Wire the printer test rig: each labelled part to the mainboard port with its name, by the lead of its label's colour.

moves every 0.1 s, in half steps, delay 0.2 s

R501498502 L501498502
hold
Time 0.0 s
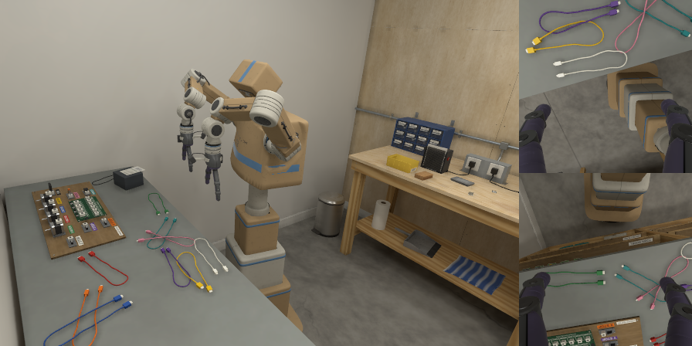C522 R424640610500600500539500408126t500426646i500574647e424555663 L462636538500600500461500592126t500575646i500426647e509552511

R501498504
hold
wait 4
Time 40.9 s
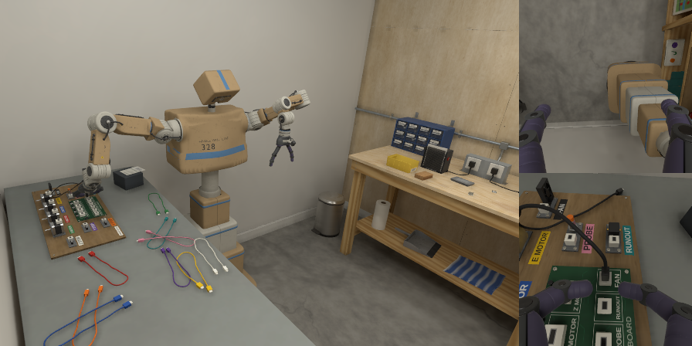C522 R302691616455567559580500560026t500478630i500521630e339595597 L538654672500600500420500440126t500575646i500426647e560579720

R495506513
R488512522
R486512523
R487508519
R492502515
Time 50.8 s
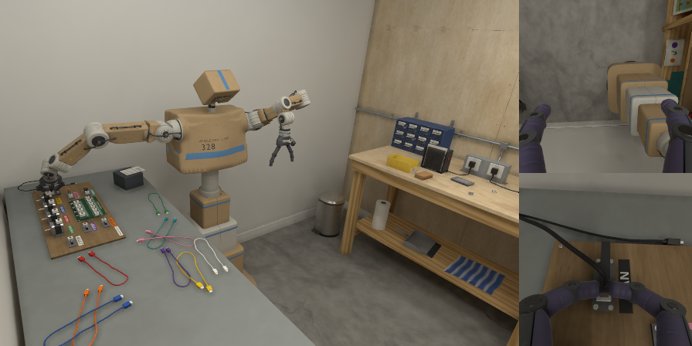C522 R249695631459574554580500560006t500487629i500510630e326612607 L538654672500600500420500440126t500575646i500426647e560579720

R514480485t500493501i500511500
R517474482t500496501i500507501
R511482488i500502501
R506492500
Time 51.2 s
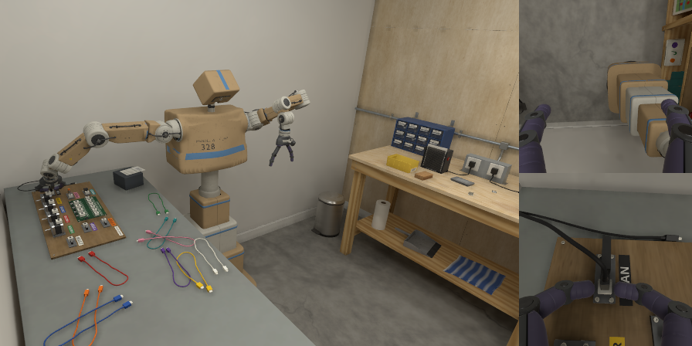C522 R251693628459574554580500561024t500479630i500520630e327609607 L538654672500600500420500440126t500575646i500426647e560579720

hold
hold
hold
hold
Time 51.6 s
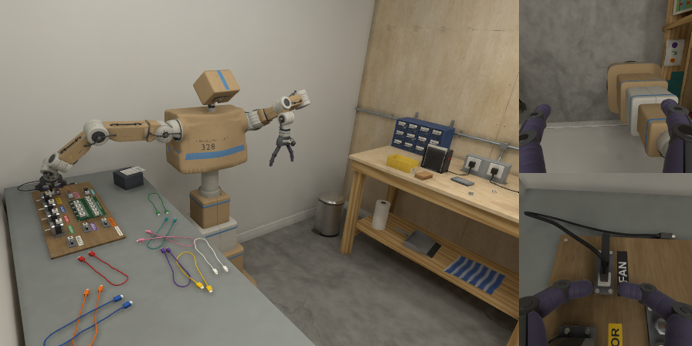C522 R252692627459574554580500560026t500478630i500521631e327608607 L538654672500600500420500440126t500575646i500426647e560579720

hold
hold
hold
hold
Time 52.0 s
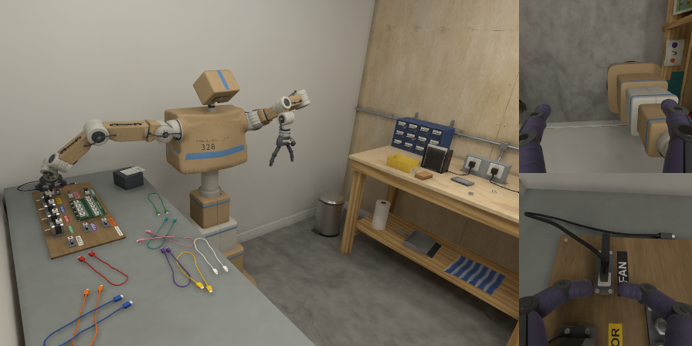C522 R252692627459574554580500560025t500478630i500521631e327608607 L538654672500600500420500440126t500575646i500426647e560579720

R504486501
R506470500498500500500
R508438500
R510412500
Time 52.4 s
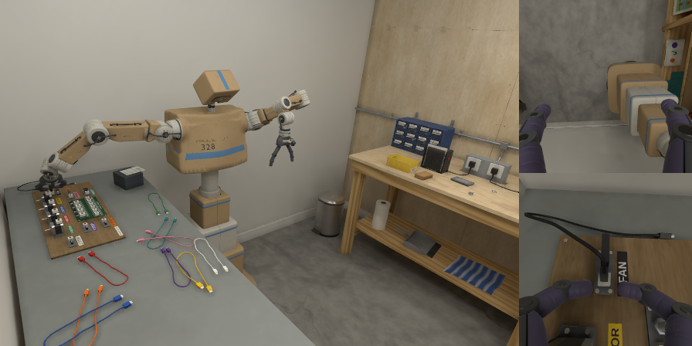C522 R253690627459574554580500561025t500478630i500521631e327606607 L538654672500600500420500440126t500575646i500426647e560579720

R508390500
R506382501499500498500
R504380501
R501390502
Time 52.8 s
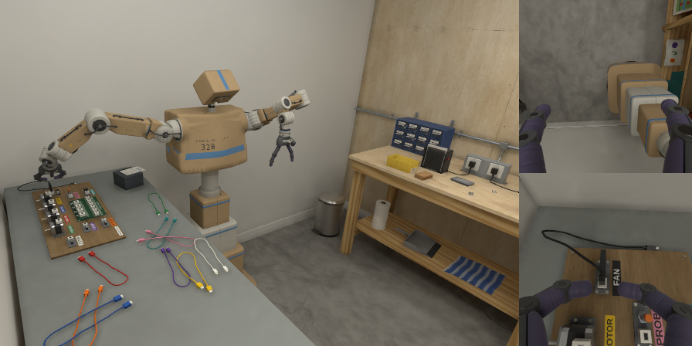C522 R254672626459574553579501561025t500478630i500521631e332589608 L538654672500600500420500440126t500575646i500426647e560579720

R501412502
R501444504500502500500
R499472504
hold
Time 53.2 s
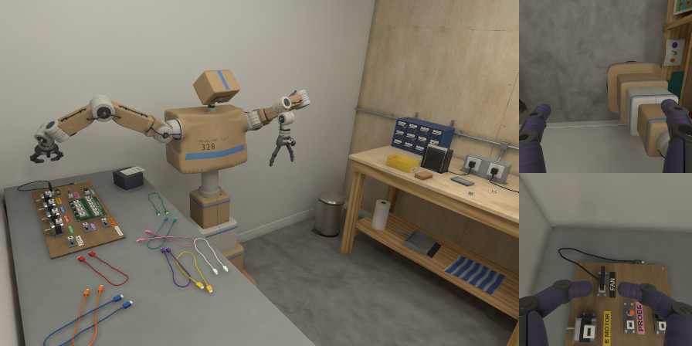C522 R255652626459575552579501561025t500478630i500521631e336580609 L538654672500600500420500440126t500575646i500426647e560579720

hold
hold
hold
hold
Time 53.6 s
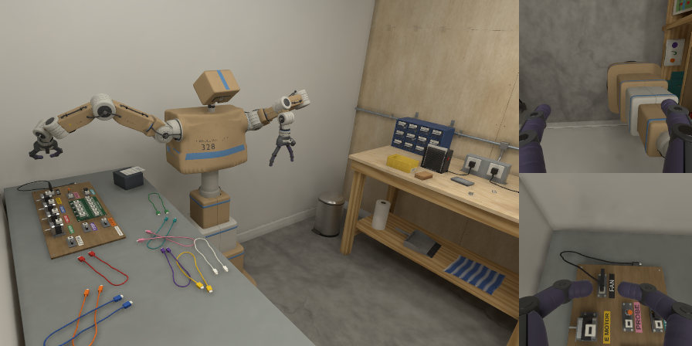C522 R254650626460575553580500560025t500478630i500521631e336580609 L538654672500600500420500440126t500575646i500426647e560579720

hold
R503498505
hold
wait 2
B501500500
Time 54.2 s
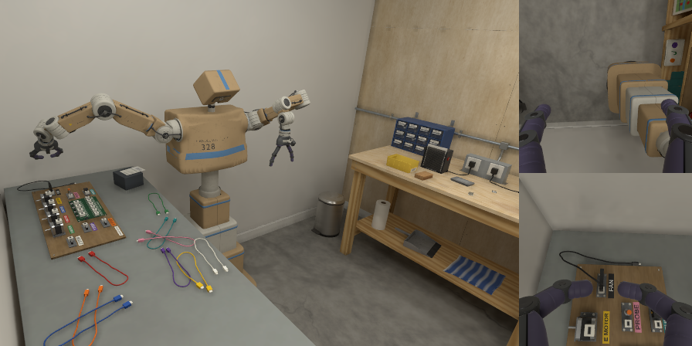C522 R255650626460575553580500560025t500478630i500521631e337580609 L538654672500600500420500440126t500575646i500426647e560579720

B504501499
B509502498
B513502496
B518503495
B522504494
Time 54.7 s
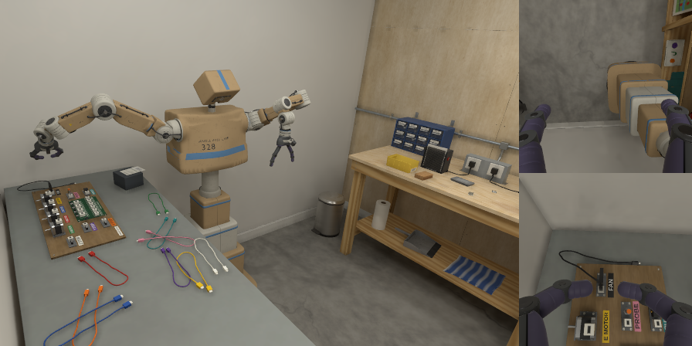C522 R256650625460575553580500560025t500478630i500521631e339580607 L540654670500600500420500441126t500575646i500426647e563579717

B527505493
R501496502 B531506492
B535507491
B538507490
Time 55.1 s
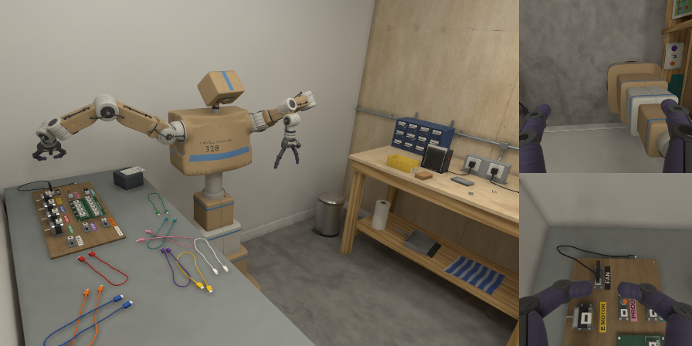C522 R262650622461575554581500558025t500478630i500521631e345580602 L546654661500600500418500442126t500575646i500426647e571579707

B542507488
B543508488
B546508488
B550509487
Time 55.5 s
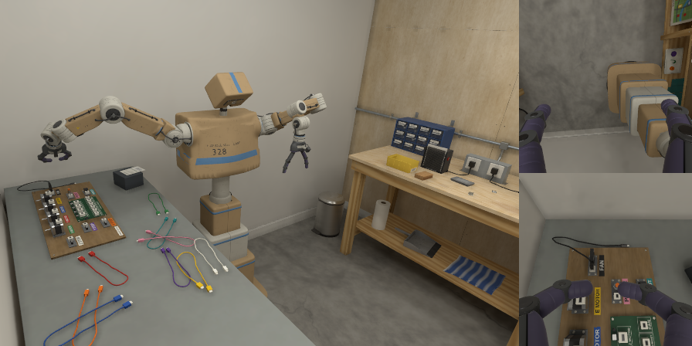C522 R272650616463575555583500556025t500478630i500521631e354580593 L558654646500600500417500445126t500575646i500426647e584579691

B552509486
B553510486
B554510485
B554509485
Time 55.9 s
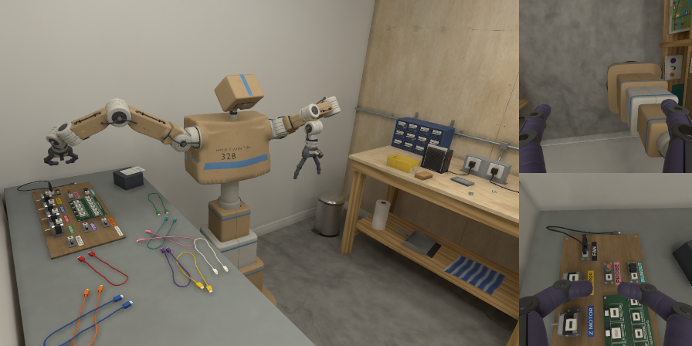C522 R285650608465575556585500553025t500478630i500521631e366580581 L571654627500600500415500448126t500575646i500426647e599579670

B556509485
B556510485
B553510486
B553510486
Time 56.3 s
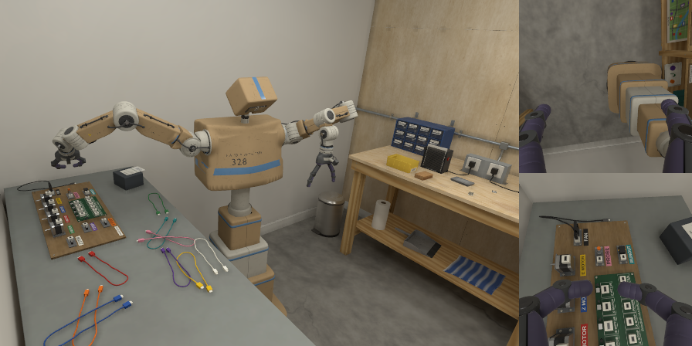C522 R298650598467575558587500549025t500478630i500521631e378580568 L585654605500600500412500452126t500575646i500426647e615579647

B552509486
B550509486
B549508487
B546508488
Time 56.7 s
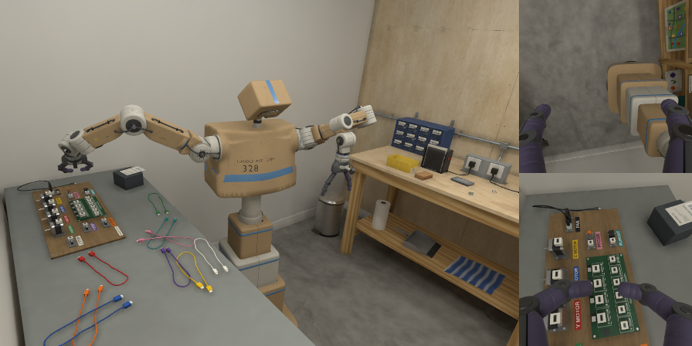C522 R310650589470575559589501545025t500478630i500521631e389580556 L597654584500600500411500455126t500575646i500426647e629579625

B544508488
B540508489
B537507490
B534506491
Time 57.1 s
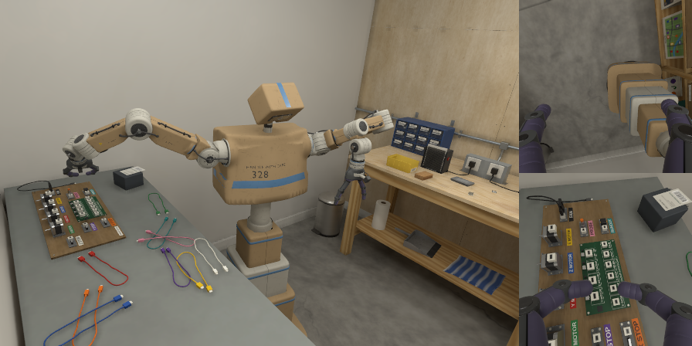C522 R320650580472575560591500542025t500478630i500521631e397580545 L607654565500600500409500459126t500575646i500426647e640579605

B529505492
B525504493
B521504495
B516503496
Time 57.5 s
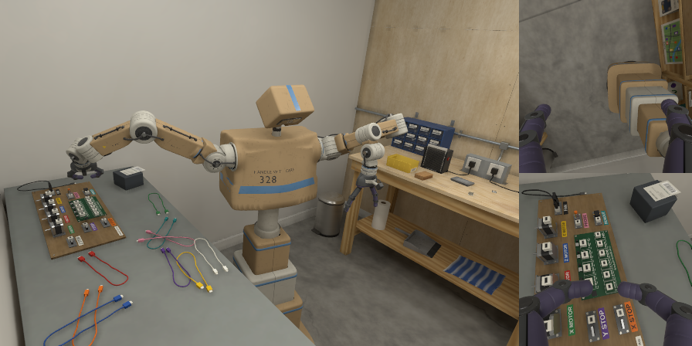C522 R327650574473575561592500540025t500478630i500521631e403580537 L613654551500600500408500461126t500575646i500426647e647579592

B512502497
B507501498
hold
hold
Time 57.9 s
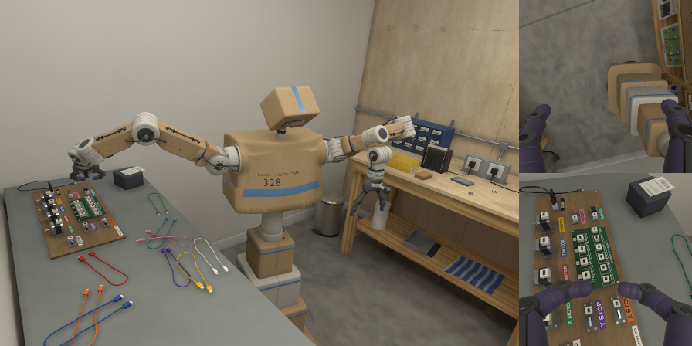C522 R331650571474575561592501539025t500478630i500521631e406580534 L617654545500600500408500462126t500575646i500426647e650579586

hold
hold
hold
R508502494495506503500
